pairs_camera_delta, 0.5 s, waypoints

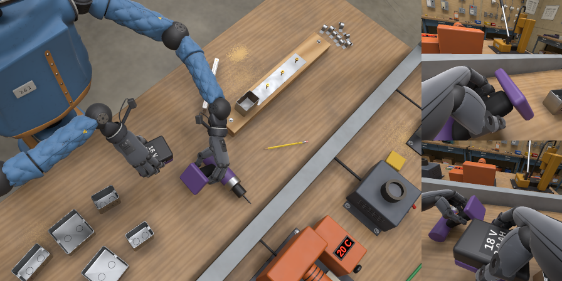R -181 44 1220, 31 18 93, 48 82 -31, 72, tips 14 3 124, 28 91 125, 6 92 125, -17 92 121. L -28 112 1273, -60 72 36, -65 -70 31, 33, tips 18 -18 124, 25 -68 125, 6 -68 125, -14 -67 121. Camera 1295, 10 -42 -90

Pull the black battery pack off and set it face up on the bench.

R: position x=-30 y=+33 z=+77 rotation rx=-2.4 ry=-0.7 rz=+3.8 grip=-15 thumb thumb_x=+5 thumb_y=+41 thumb_z=-6 index index_x=-2 index_y=-26 index_z=-2 middle middle_x=+0 middle_y=-14 middle_z=-1 ring ring_x=+0 ring_y=-7 ring_z=+0 | L: position x=-28 y=+36 z=+25 rotation rx=+11.9 ry=+10.5 rz=-4.5 grip=-15 thumb thumb_x=+5 thumb_y=-43 thumb_z=-16 index index_x=-2 index_y=+23 index_z=-9 middle middle_x=+0 middle_y=+13 middle_z=-6 ring ring_x=+1 ring_y=+5 ring_z=-1
